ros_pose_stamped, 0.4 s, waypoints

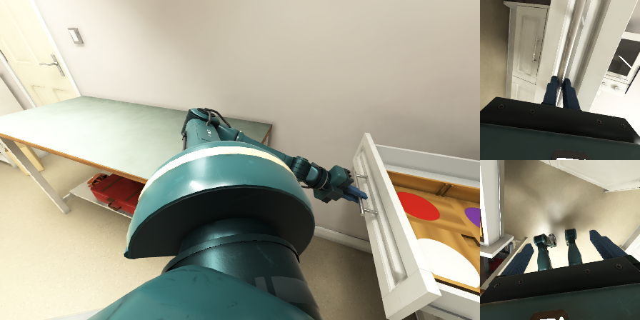R 405 -98 189, 0 0 -100, 0 -100 0, 110. L 463 394 36, 87 -33 -37, 33 -18 93, 12. Base. Head 80 35. Camera 45 86 435, 14 81 -57, 98 -17 0
right_pose: {position: {x: 0.4050, y: -0.0983, z: 0.1888}, orientation: {x: -1.000, y: 0.000, z: 0.000, w: 0.001}}
right_gripper: {position: 0.1100}
left_pose: {position: {x: 0.4633, y: 0.3935, z: 0.0357}, orientation: {x: 0.694, y: 0.453, z: 0.330, w: 0.453}}
left_gripper: {position: 0.0121}
base: {forward: 0.0000, left: 0.0000, turn_left: 0.000}
head: {pan: 1.397, tilt: 0.611}

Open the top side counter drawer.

right_pose: {position: {x: 0.4048, y: -0.0980, z: 0.1889}, orientation: {x: -1.000, y: 0.000, z: 0.000, w: 0.000}}
left_pose: {position: {x: 0.4638, y: 0.3999, z: 0.0347}, orientation: {x: 0.690, y: 0.462, z: 0.328, w: 0.450}}
left_gripper: {position: 0.0003}
base: {forward: -0.0146, left: 0.0099, turn_left: 0.000}
head: {pan: 1.394, tilt: 0.611}
